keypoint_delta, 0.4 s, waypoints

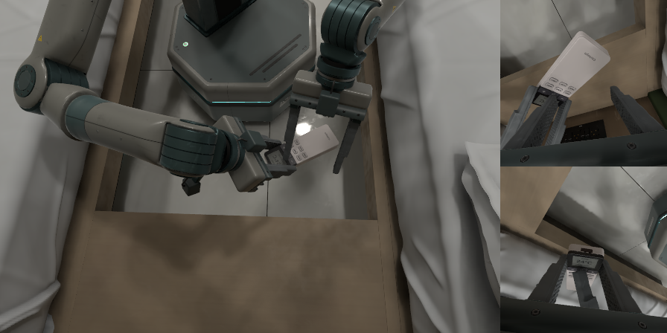R 21 628 259, 53 80 26, -44 0 90, 53. L 81 613 248, -16 85 -50, 95 1 -30, 90. Camera 849, -6 93 36, 100 7 0

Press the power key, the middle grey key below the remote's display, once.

R500497500497499510506499490 L500487500501499501501500500
